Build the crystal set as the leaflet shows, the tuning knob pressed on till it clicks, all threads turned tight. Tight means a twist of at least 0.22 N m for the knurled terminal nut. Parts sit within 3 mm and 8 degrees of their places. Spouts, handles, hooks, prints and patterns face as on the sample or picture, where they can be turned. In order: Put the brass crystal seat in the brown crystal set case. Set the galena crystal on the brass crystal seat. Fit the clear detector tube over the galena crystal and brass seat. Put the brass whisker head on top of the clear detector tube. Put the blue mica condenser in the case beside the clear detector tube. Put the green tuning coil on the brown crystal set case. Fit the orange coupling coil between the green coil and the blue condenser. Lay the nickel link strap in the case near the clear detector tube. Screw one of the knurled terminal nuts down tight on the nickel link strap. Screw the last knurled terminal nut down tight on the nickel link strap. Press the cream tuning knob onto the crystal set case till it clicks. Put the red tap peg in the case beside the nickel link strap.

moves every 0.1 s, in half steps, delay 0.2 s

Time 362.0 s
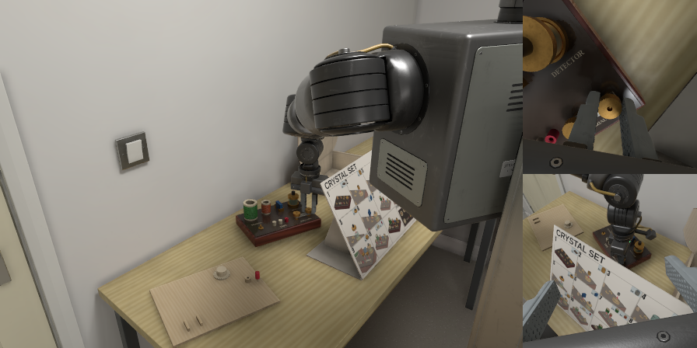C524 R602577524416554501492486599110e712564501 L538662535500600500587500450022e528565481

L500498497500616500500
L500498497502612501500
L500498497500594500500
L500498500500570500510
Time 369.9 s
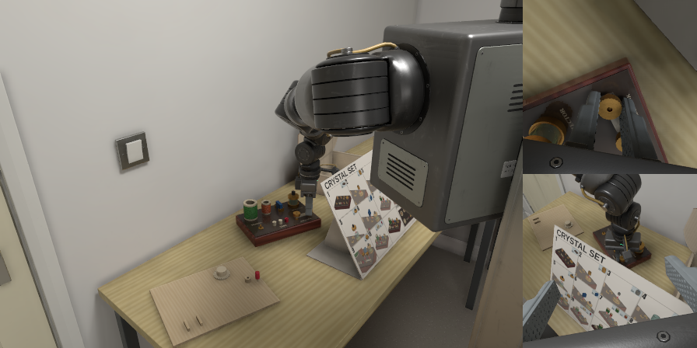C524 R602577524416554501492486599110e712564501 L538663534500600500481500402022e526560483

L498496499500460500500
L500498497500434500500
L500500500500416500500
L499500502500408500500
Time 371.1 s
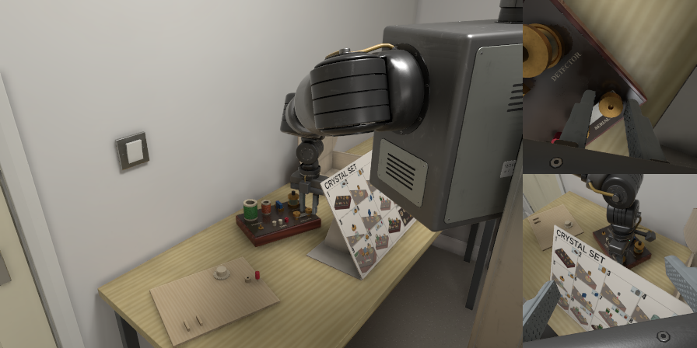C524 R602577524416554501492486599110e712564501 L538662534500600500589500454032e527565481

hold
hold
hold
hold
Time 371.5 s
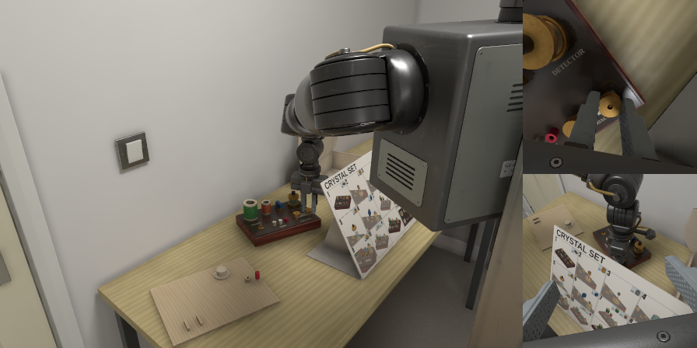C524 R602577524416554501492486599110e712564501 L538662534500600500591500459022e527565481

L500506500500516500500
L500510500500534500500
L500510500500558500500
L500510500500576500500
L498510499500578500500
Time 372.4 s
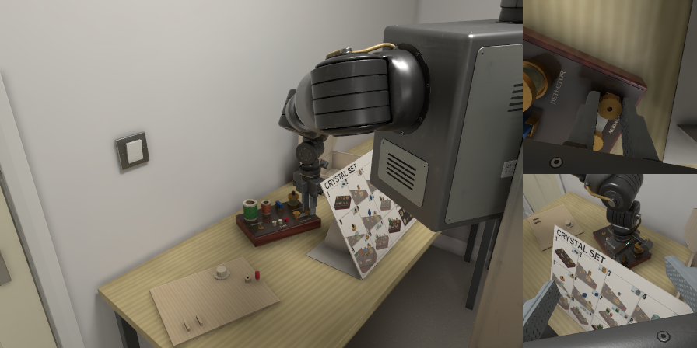C524 R602577524416554501492486599110e712564501 L538663534500600501555500417022e527563482

hold
hold
L498504499500502500513
L498500499
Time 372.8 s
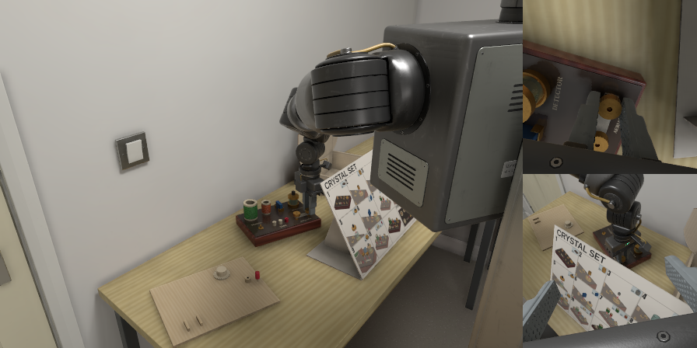C524 R602577524416554501492486599110e712564501 L538663534500600500548500413022e528563482

hold
hold
hold
hold
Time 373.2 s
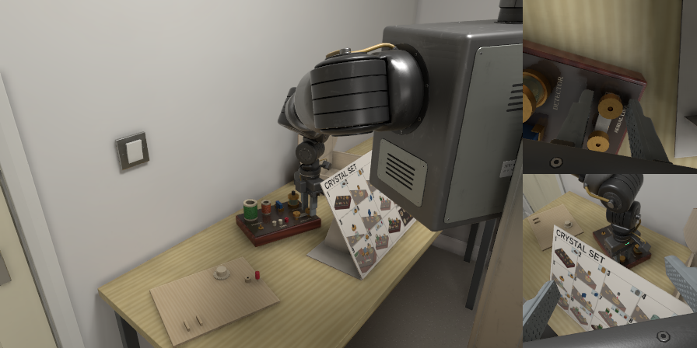C524 R602577524416554501492486599110e712564501 L538663534500600500548500412035e527563482

hold
hold
L500494500
L498488499
L497476498501498498500
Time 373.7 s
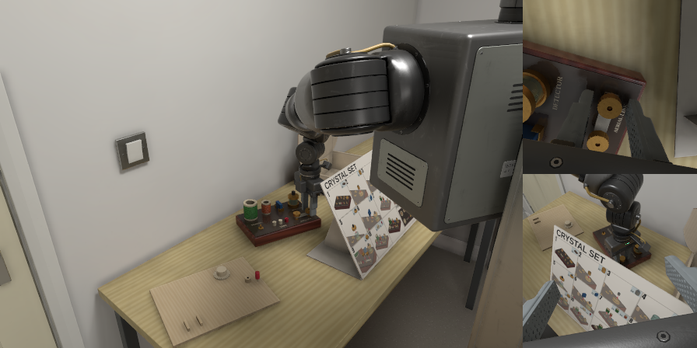C524 R602577524416554501492486599110e712564501 L538663534500600500548500412035e527562482

L492468494501496498500
L481464486504492495500
L469466475504486491503
L451472461508478486500e365492464
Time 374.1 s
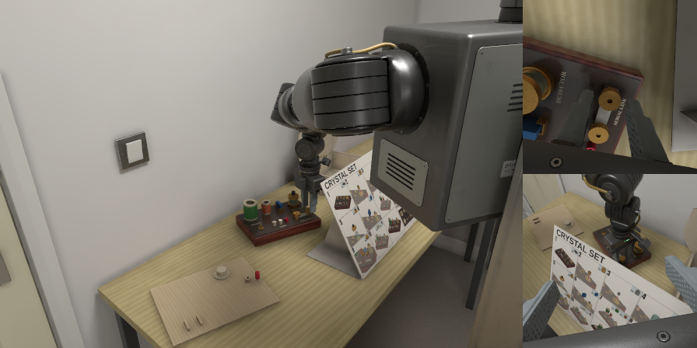C524 R602577524416554501492486599110e712564501 L538658534500600501549500413035e521559483

L441480451509472484500e357504444
L432488444512468484500
L429494437511466486500
L429500435511464488500
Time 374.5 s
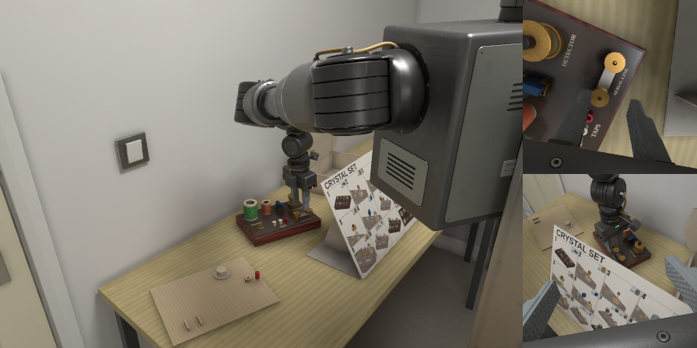C524 R602577524416554501492486599110e712564501 L528652526509599508563500422038e489557472

L429502432511464488503
L427506431513464490500
L425508429512462491503
L425512430510462493500
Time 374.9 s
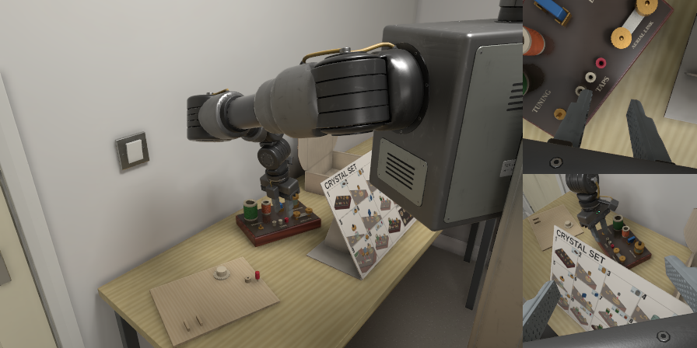C524 R602577524416554501492486599110e712564501 L513652513514597519580500440041e466560453

L427514428509462494500
L425518427508462496500
L427520428508462496503
L427522428507462498500
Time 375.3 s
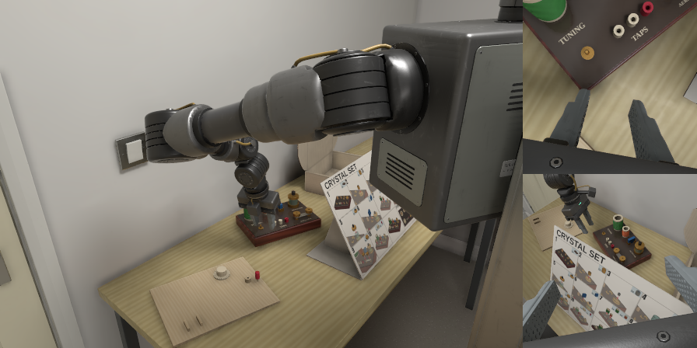C524 R602577524416554501492486599110e712564501 L500654500512595528592500461042e456561437

L428524429508462499500
L429526432507462500500
L433526435506462499500
L443522445506466499500
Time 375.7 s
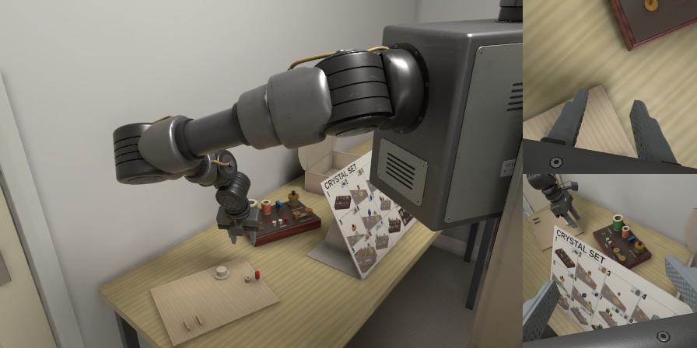C524 R602577524416554501492486599110e712564501 L485658486505593536599500487045e448562417

L453518455504472501503e491494458
L470512470502482501500
L482508481502488501500
hold
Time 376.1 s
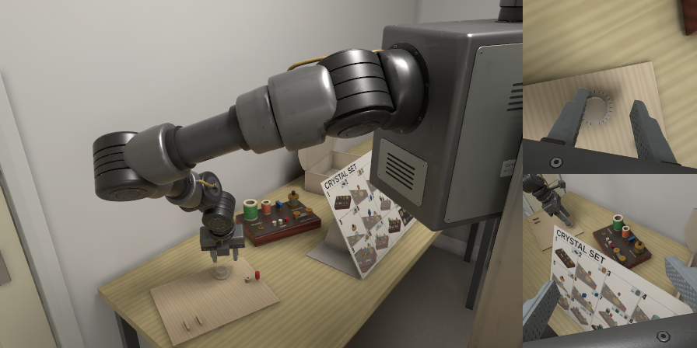C524 R602577524416554501492486599110e712564501 L473663474496592539599500511045e445562405

L498502496
hold
hold
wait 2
L500504500
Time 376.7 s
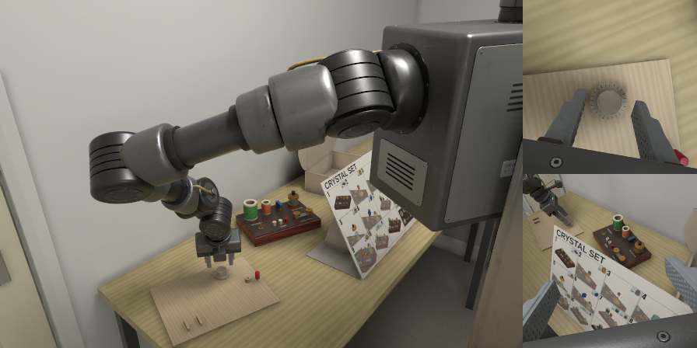C524 R602577524416554501492486599110e712564501 L471664472493592540599500516048e444561403

L500510503
L500520503
L502526504
L503526502
L503522502
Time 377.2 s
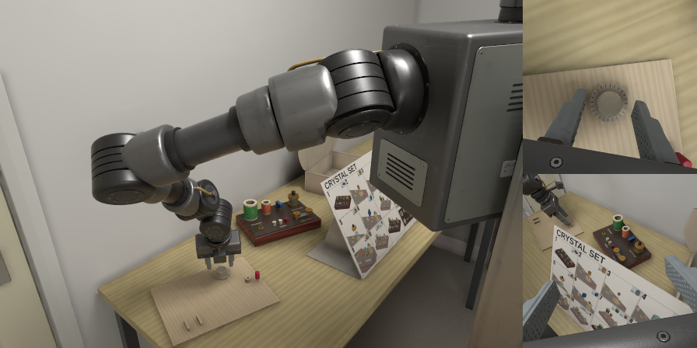C524 R602577524416554501492486599110e712564501 L471666472493592540599500516048e445563403

L500514500
L500508500
hold
hold
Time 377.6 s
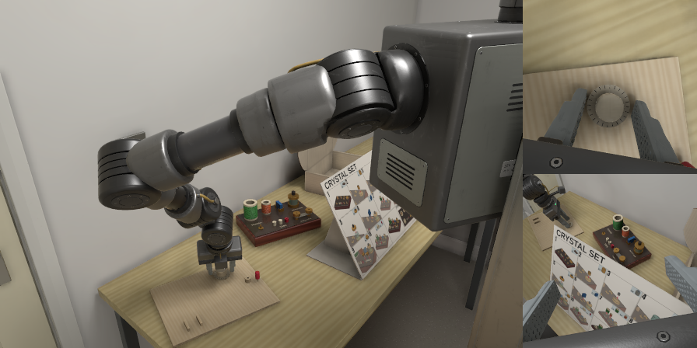C524 R602577524416554501492486599110e712564501 L471671472494592540599500516048e446566405

L500500500
L500500500500500500460
L500500500500500500460
L500500500500500500460
L500500500500500500460
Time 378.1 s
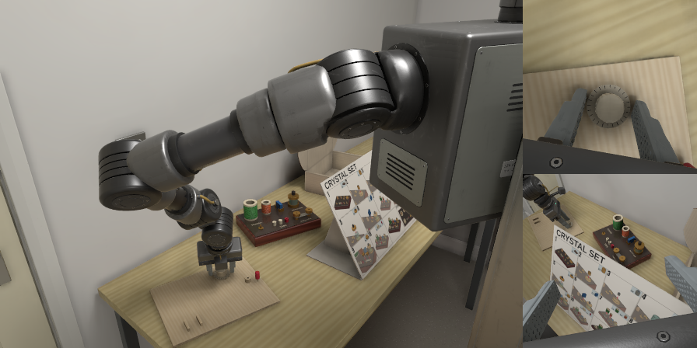C524 R602577524416554501492486599110e712564501 L471671472494592540599500516044e446566405

L500500500500500500471
hold
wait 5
L500494500
L500486500
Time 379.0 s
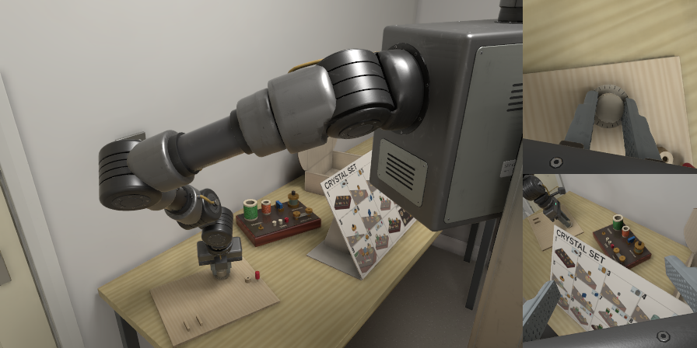C524 R602577524416554501492486599110e712564501 L471671472494592540599500516026e446566405

L504472505
L508462513
L516452529503500500500
L527448547503498500500
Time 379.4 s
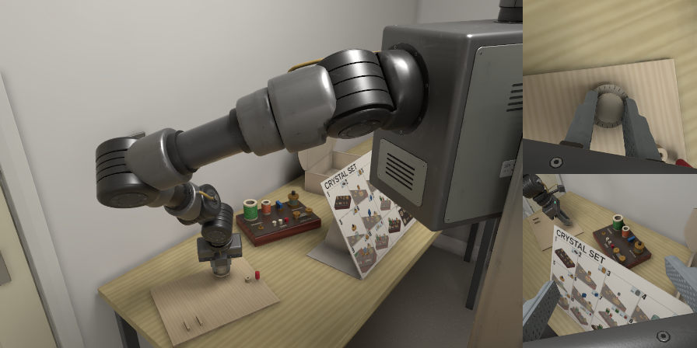C524 R602577524416554501492486599110e712564501 L471666473494592540599500516026e445564404

L540450570503498500500
L550456587504498501500
L558466596503496502500e528510593
L562476598502496501500e538512603
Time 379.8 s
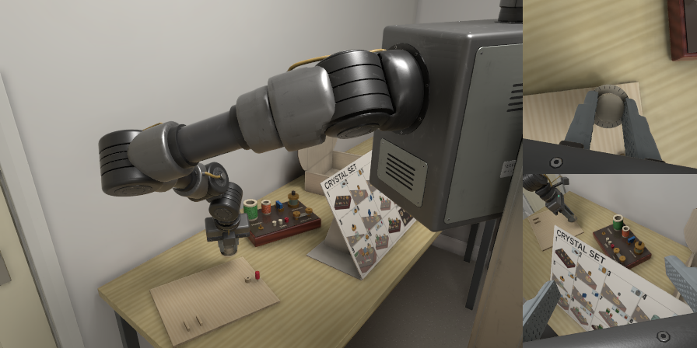C524 R602577524416554501492486599110e712564501 L477658484493591542599499517026e446562410

L563488599498498499500e547512607
L563498597496498499500
L556508586
L543514569497498500500
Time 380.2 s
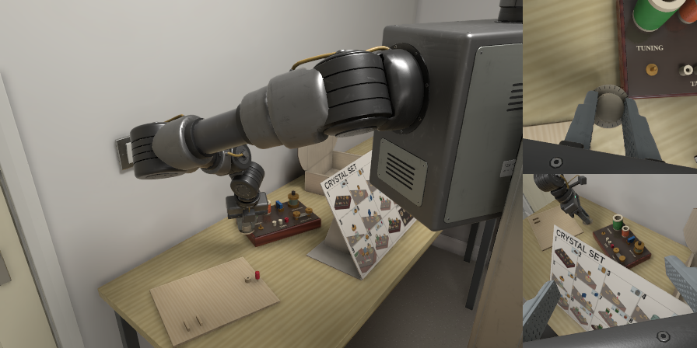C524 R602577524416554501492486599110e712564501 L490654504493590542598499519026e453565429

L527514547497500500500
L517510530498500499500
hold
L503502502
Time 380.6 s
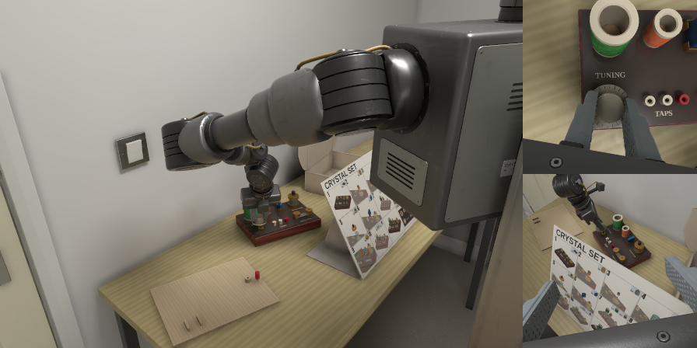C524 R602577524416554501492486599110e712564501 L498656517492592539598500519026e464568445

hold
hold
L500502500
L499506502
L499510502
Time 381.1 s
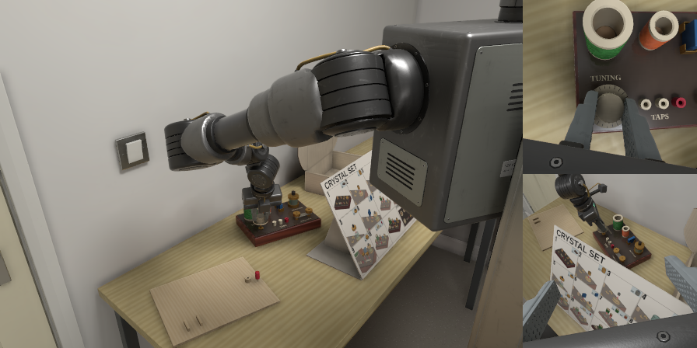C524 R602577524416554501492486599110e712564501 L498657518493592540598500519026e465569446

L499514502
L500518500
L501518498
L501518498
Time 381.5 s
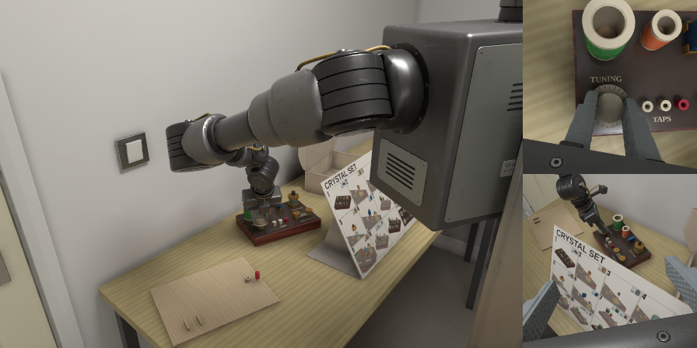C524 R602577524416554501492486599110e712564501 L498659518492592540598500520026e466570446

L500518500
L500518503
L500516503
L499522504
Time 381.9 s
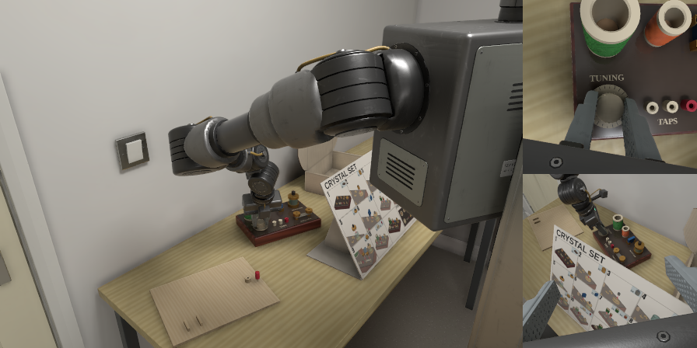C524 R602577524416554501492486599110e712564501 L498662518493592539598500519026e467572446

L499528504
L499530504
L498532506
hold
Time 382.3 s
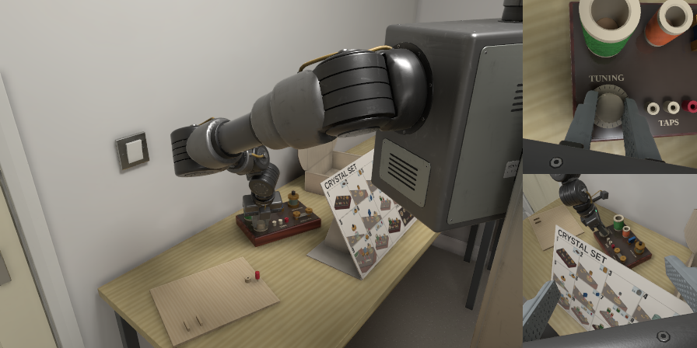C524 R603576523416554501492486599110e712564501 L498663518492591540598500520026e467572446

hold
L498526503
L498520503
L499512502
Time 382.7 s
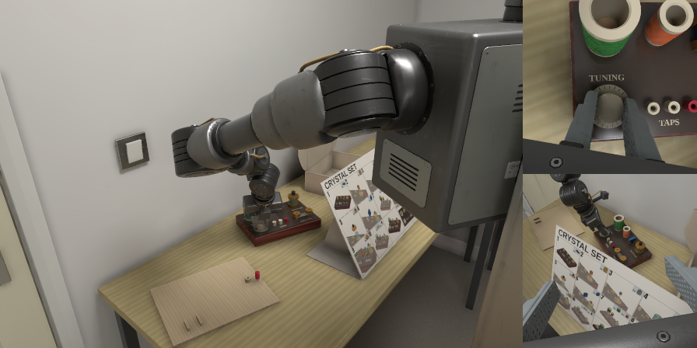C524 R603576523416554501492486599110e712564501 L498663518492591540598500520026e467572446

L499504502
L500498500
L500496500
hold
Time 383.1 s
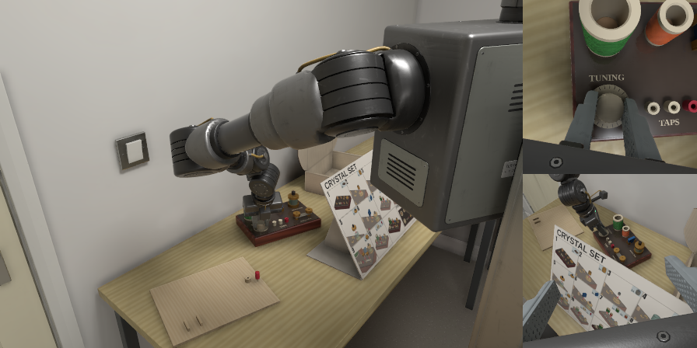C524 R602577524416554501492486599110e712564501 L498663518492591540598500520026e467572446

hold
L502498501498500499513
L500500500
hold
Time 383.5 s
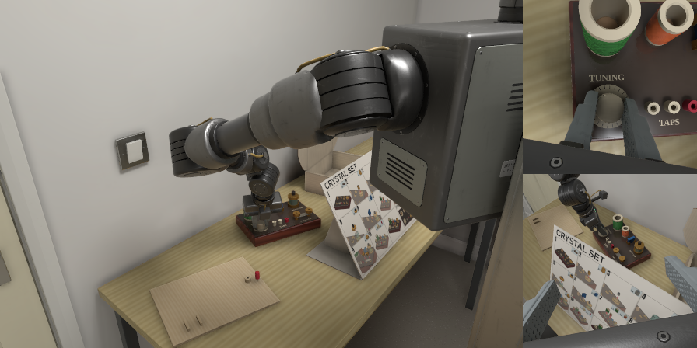C524 R602577524416554501492486599110e712564501 L498663518492591540598500519026e467572446

hold
hold
hold
hold
L500496500
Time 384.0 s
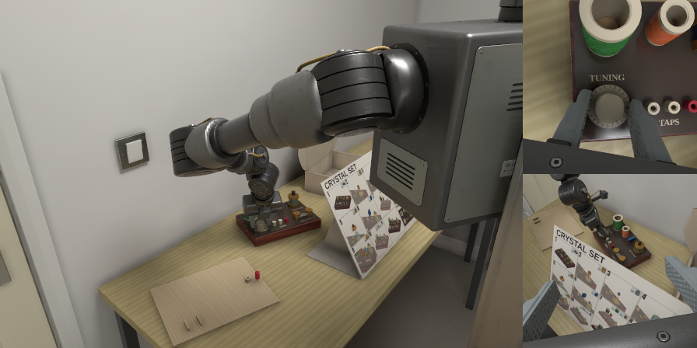C524 R602577524416554501492486599110e712564501 L498663518492592539598500520039e467572446

L500490500
L501478498
L501468496
L499462482502496501500
L496462465502492501497
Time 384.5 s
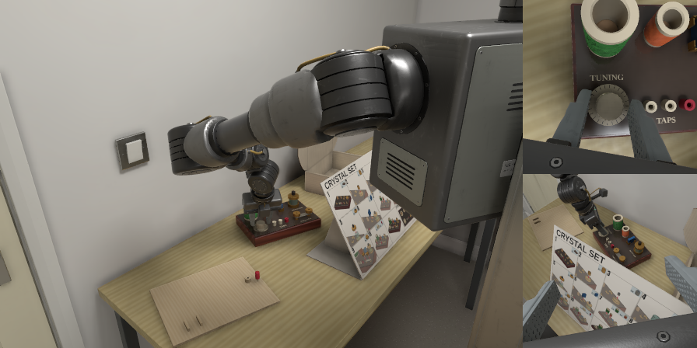C524 R602577524416554501492486599110e712564501 L498659517492592539598500520039e466570446

L496470442500486500500
L495480426500482500500
L494498408500478500500
L492508397500476500500
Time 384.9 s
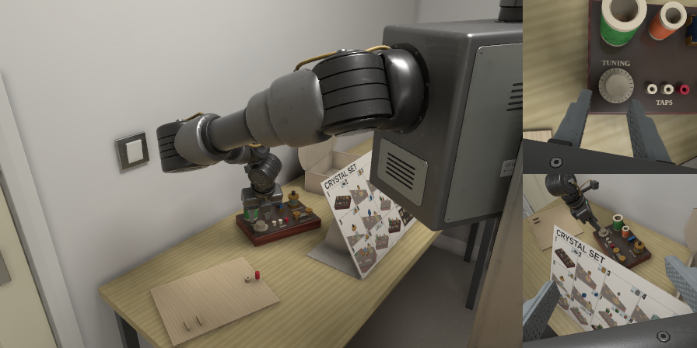C524 R602577524416554501492486599110e712564501 L498653509489591539596500526036e462568442

L491516391498474499500e477508453
L493520392497474498496
L494522394497472498500
L497524400497474500500
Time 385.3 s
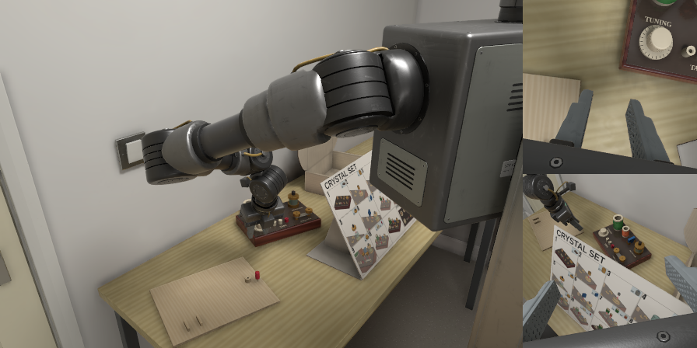C524 R602577524416554501492486599110e712564501 L496655489483591537591500542032e457569433

L497522413497476500500
L499518432498480499500
L499514452498486499500
L498510469498492499500
